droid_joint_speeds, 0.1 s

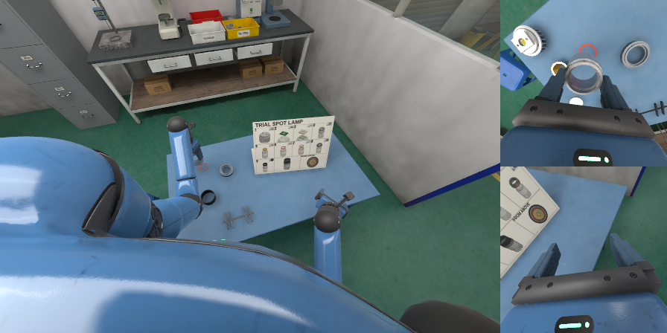R joints -12 -21 127 -29 -65 -143, 452 -237 160, 70 -30 -64, -39 -92 0, 94. L joints 30 17 99 0 -111 146, 482 451 152, 8 4 -100, -6 -100 -5, 66. Torso joints 788. Base. Camera 96 22 849, 50 16 -85, 31 -95 0

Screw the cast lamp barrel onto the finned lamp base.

[0.00, 0.00, 0.00, 0.00, 0.00, 0.00, 0.00, 0.40, 0.58, -0.90, 0.01, 0.09, 0.50, 0.41, 0.000, 0.000, 0.000, 0.00]
